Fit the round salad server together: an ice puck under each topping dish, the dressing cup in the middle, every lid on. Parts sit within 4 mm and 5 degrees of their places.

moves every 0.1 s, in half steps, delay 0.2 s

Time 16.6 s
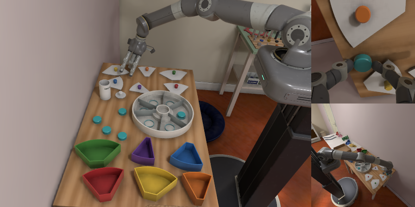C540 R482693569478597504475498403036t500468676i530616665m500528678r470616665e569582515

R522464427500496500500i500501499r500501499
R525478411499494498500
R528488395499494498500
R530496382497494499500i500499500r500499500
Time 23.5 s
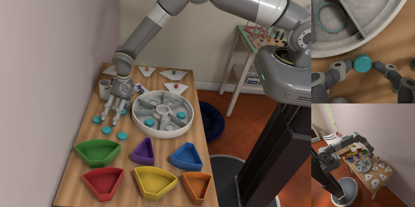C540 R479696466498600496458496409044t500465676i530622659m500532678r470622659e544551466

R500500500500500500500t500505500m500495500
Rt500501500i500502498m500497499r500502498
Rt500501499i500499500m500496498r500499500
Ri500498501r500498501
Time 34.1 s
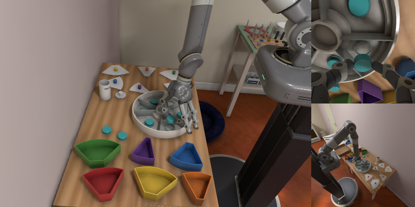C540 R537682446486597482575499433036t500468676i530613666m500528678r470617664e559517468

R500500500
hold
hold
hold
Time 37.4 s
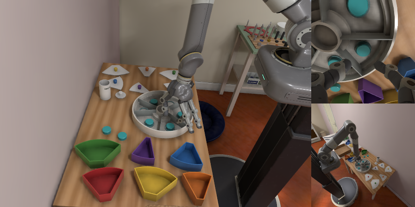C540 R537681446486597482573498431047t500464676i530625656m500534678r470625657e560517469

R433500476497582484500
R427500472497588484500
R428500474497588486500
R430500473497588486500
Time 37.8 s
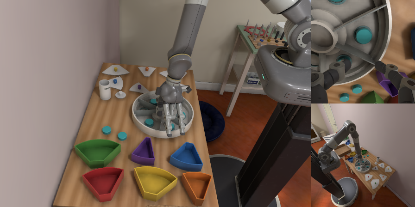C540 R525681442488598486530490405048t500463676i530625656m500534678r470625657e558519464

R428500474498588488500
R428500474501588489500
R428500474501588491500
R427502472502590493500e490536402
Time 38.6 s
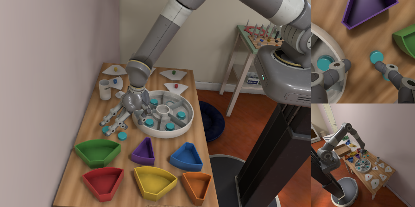C540 R493682430495600497410494456048t500463676i530625656m500535678r470625657e550531429

R481504494503522501500e498518482
R494500500501508502500e500504494
hold
hold
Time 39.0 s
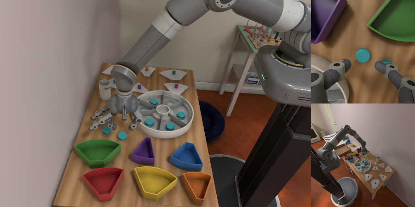C540 R484684427496600500400496492048t500463676i530625656m500535678r470625657e549539419

hold
R499506503
R499514503
R498524501
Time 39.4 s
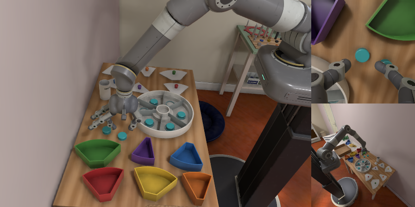C540 R484684427496600500400496493048t500463676i530625656m500535678r470625657e549538419

R498530501
R500534500
R500532500
R503528501
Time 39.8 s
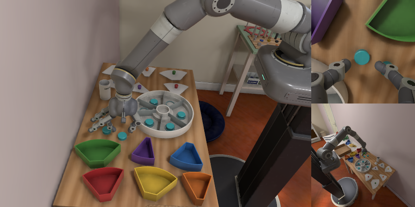C540 R484689427496600500400496493048t500463676i530625656m500535678r470625657e548542419

R500522500t500504500m500495500
R500514500t500505500m500494500
R500510500
Rt500505500m500494500
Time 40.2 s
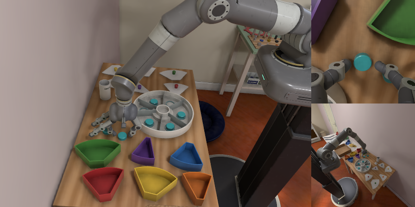C540 R484695427496600500400496493048t500463676i530625656m500534678r470625657e546547420

Rt500505500m500494500
Rt500499500m500498499
Rt500502499i500497503m500495498r500498502
Ri500493506r500495504
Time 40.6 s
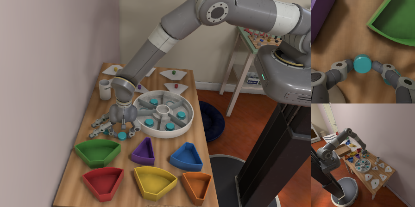C540 R484696427496600500400496493036t500468676i530625656m500528679r470625657e546548420

Rt500504499i500493506r500495505
Rr500495504
R501490502i500495504r500495504
R504476505500502500500
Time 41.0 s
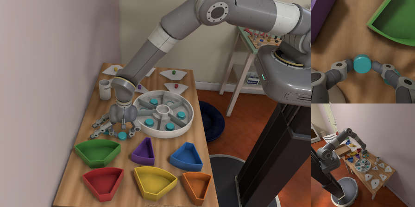C540 R484696427496600500400496493036t500468676i530620661m500527678r470621661e546548420

R516450516500514500500i500496503r500496503
R530432532500530500500
R551436557500550500500
R568454576499564498500i500498501r500497502
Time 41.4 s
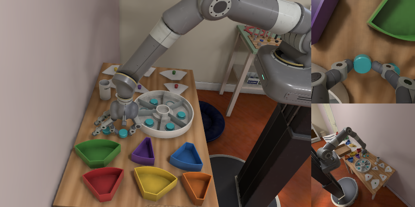C540 R485691429495600500400495498035t500468676i530615665m500527678r470616664e548543420

R575478584499572498500
R578494587499576498500e511474513
R580502585499576498500e506482517
R578504585502576499500e501484529
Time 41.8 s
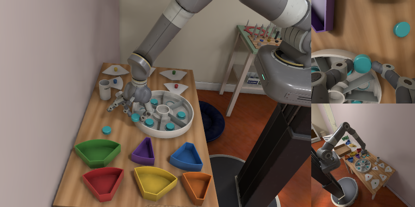C540 R499680444495600502410495543035t500468676i530613666m500527678r470613666e553528424

R578506587502576499500e499488534
R578506587499576498500
R578506587499576498500
R576506586499574498500
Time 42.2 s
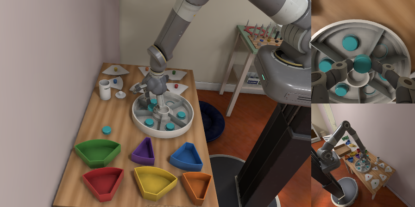C540 R517681463497600504450495587035t500468676i530612666m500527678r470612667e553525430

R569504578500566500500
R561502566502556499500
R540502543501538497500
R520502521500518500500
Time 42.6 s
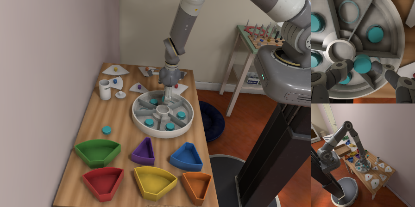C540 R533682482500600504505496600035t500468676i530612666m500527678r470612667e553523442

R506500506502506499500
R503500501
hold
hold
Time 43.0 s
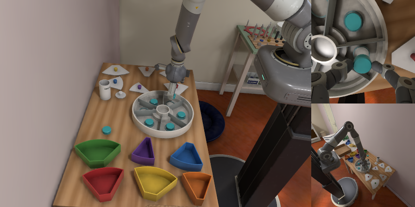C540 R539682489501600504524496597035t500468676i530612666m500527678r470612667e552524446

R498506501
R498516501
R498524501
R498526501
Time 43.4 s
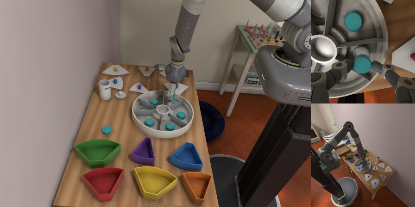C540 R539683489501600505524495597035t500468676i530612666m500527678r470612667e552524446

R500524500
R500520500t500502500m500497500
R499514498t500501500m500499500
R500508500t500499500m500501500
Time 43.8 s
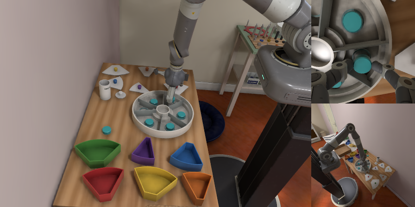C540 R539689489501600505523495597035t500468676i530612666m500527678r470612667e550529448

Rt500498500m500502500
R500500500t500497500
hold
R500500500t500500499i500504497m500503500r500504497
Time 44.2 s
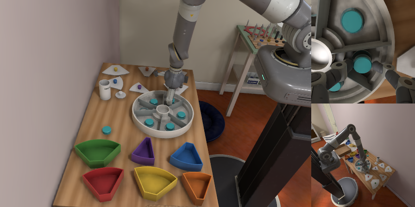C540 R539691489501600505523495597038t500467676i530612666m500529678r470612667e549530450

Rt500501500i500508494r500508494
Ri500509493r500510493
Ri500508494r500508494
Ri500505496r500504496
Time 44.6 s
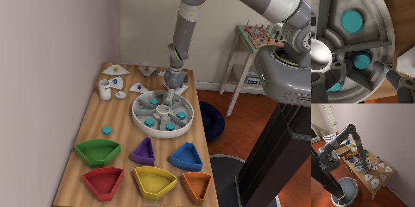C540 R539691489501600505524495597041t500466676i530614665m500531678r470614665e549530450

Rr500502498
Rt500499500i500501499
hold
R500498500
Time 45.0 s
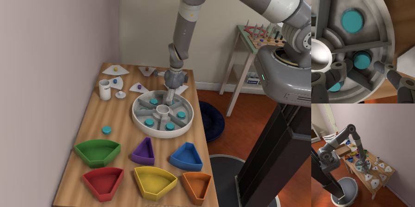C540 R539691489501600505524495597042t500466676i530624658m500532678r470623658e549530450

R500488500
R500476500
R502464499
R499460498t500497500m500503500
R491472492
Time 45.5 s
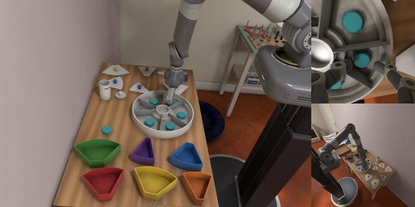C540 R539688489501600505524495597043t500466676i530624657m500532678r470624657e550528449

R478490484498496501500
R453500467500490500500
R430502450500484500500
R414500434500482500500
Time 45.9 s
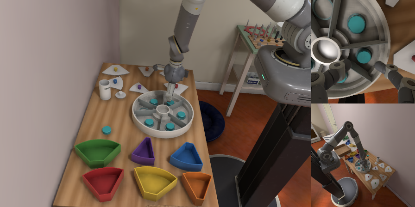C540 R537682487501600504522496597048t500463676i530624657m500535679r470624657e552524444

R408500430500480500500
R407500430500480500500
R407500432500480500500
R407500430500480500500e498542444
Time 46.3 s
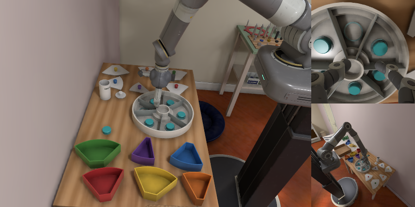C540 R519682473500600504509496600048t500463676i530624657m500535679r470624657e551530429

R407500430500480500500
R407502430501480502500
R405504433499480503500
R407506432499480503500
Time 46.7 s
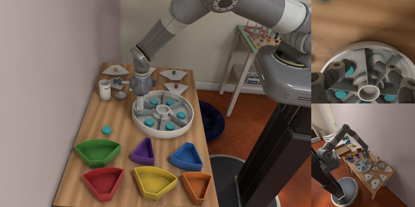C540 R498682458501600504493496600048t500463676i530624657m500535679r470624657e550539416

R409506432501482502500
R417504437501484502500
R429502448499484503500
R454502469498490501500
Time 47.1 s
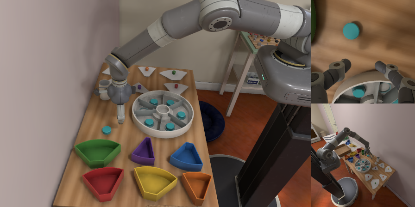C540 R477683442500600505479495598048t500463676i530624657m500535679r470624657e548552411

R476500485498496501500
R492500494499498503500
hold
R501500502
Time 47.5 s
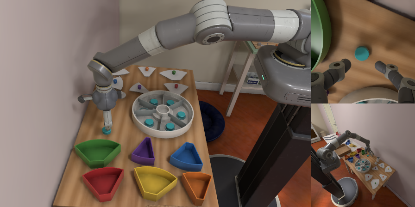C540 R466684434500600504471496596048t500463676i530624657m500535679r470624657e546560412

hold
hold
hold
R500506500
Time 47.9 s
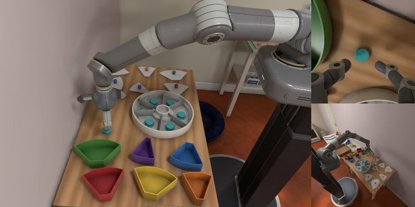C540 R465684434499600504470496595048t500463676i530624657m500535679r470624657e546560412

R500514500
R501524502
R501530502
R500532500
R500532500
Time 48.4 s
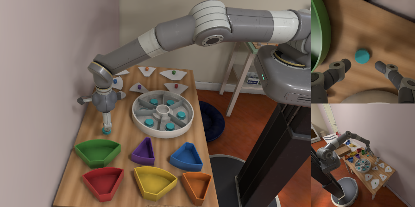C540 R465686434499600504470496595048t500463676i530624657m500535679r470624657e546562413

R500528500
R500522500t500504500m500495499
R500516500t500505500m500494499
R500510500t500505500m500494500
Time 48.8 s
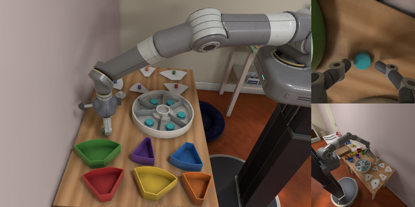C540 R465694434499600504470496595048t500463676i530624657m500535679r470624657e545567414

R500504500t500505500m500495500
Rt500505500m500496500
Rt500501500m500499500
Rt500502499i500498502m500496499r500497502
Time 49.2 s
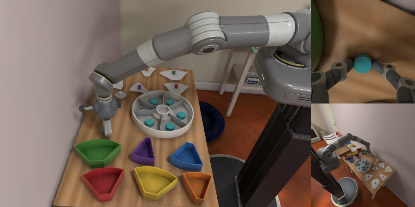C540 R465696434499600504470496595039t500467676i530624657m500529678r470624657e545570414

Ri500494505r500494505
Rt500503499m500495498r500493506
Rm500495499r500494505
R501490502i500495504r500494505
R503476503500498500500i500495504
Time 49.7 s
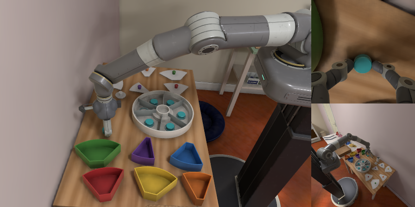C540 R465696434499600504470496595036t500469676i530620661m500528678r470620661e545569414

R518452515500488500500
R534434531500476500500e513416494
R557444555500460500500
R578466573499444498500
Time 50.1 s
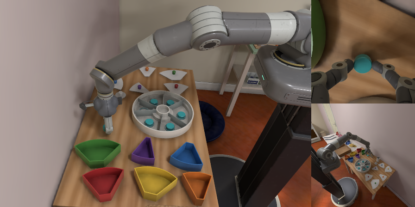C540 R467691436498600504466496594036t500469676i530614665m500528678r470614666e545563414

R589486582499438498500
R590494584501436497500
R591498581501436497500
R586500578499438498500
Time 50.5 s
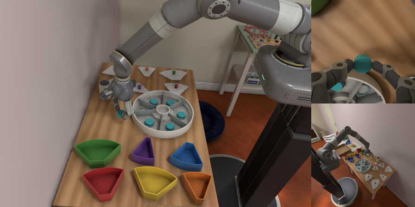C540 R483682451496600503433495574036t500469676i530614666m500528678r470614666e548541422

R574500568499448498500
R553500550499462498500
R528500526499480498500
R510500509502494499500
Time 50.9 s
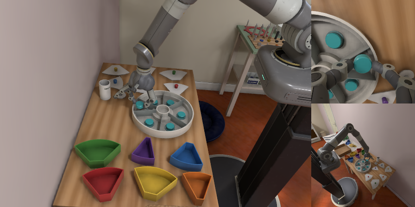C540 R502682467495600502407495536036t500469676i530614666m500528678r470614666e550529442

hold
R502500499499500498500
hold
hold
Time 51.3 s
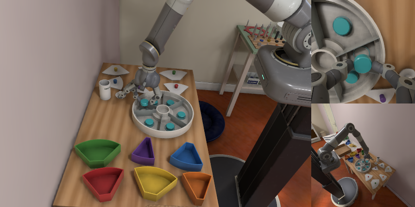C540 R505682471495600502404495527036t500469676i530614666m500528678r470614666e551527447

R500508500
R499516498
R499524498501500502500
R500528500
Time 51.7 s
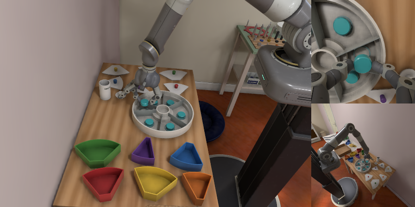C540 R505682471496600501404496527036t500469676i530614666m500528678r470614666e550527447

R501524502
R500520500t500502500m500497499
R498514501t500501500m500499500
R500508500t500499500m500501500
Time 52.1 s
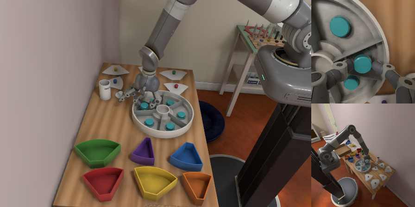C540 R506689471496600501404495527036t500469676i530614666m500528678r470614666e548532449

R500504500t500498500m500502500
Rt500497500m500502500
hold
Rt500499500i500504497m500502500r500504497
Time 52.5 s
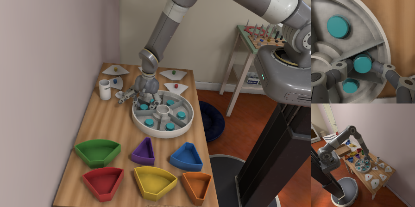C540 R505691471495600501404495527038t500468676i530614666m500529678r470614666e548533449

Ri500507494r500507494
Ri500508493r500508493
Ri500507494r500507494
hold
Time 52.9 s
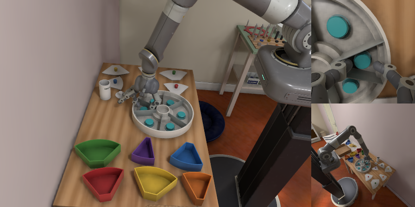C540 R505691471495600501404495527042t500466676i530615665m500531678r470615665e548533449

hold
R502494499
R502486499
R500474500
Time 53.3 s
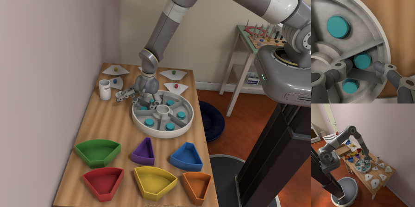C540 R505691471495600501404495527042t500466676i530623658m500532678r470623658e548533449

R500466500i500501499r500501499
R498470501
R501482502
R501492502
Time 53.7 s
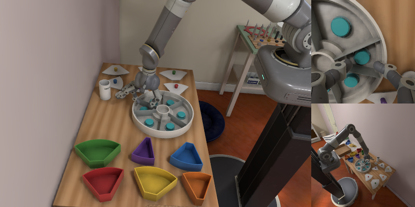C540 R505685471495600501404495527042t500466676i530624657m500532678r470624658e550529448

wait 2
Rm500501500
Rt500492503i500496504m500509502r500496504
Rt500473506i500485512m500526505r500485512
Rt500454503i500473517m500546502r500474517
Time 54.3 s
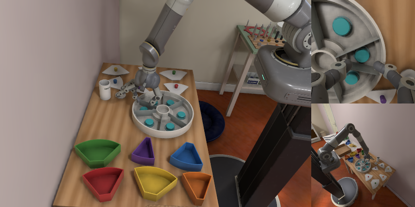C540 R505683471495600501404495527043t500466676i530624657m500532678r470624657e550527448

Rt500450498i500475516m500547498r500476516
Ri500480511m500530496r500479511
Rt500481495i500489505m500517496
Rt500492497
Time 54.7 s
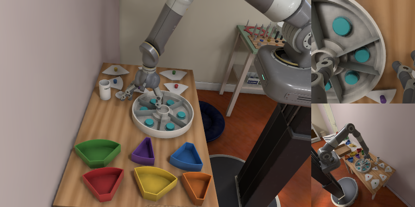C540 R505683471495600501404495527136t500420681i530599674m500580681r470600674e550527448

Rt500496498
R500498500t500501498i500495500m500497499r500495500
R499494498t500511499i500488500m500489500r500488500
R500490494500496500500i500488500m500489499
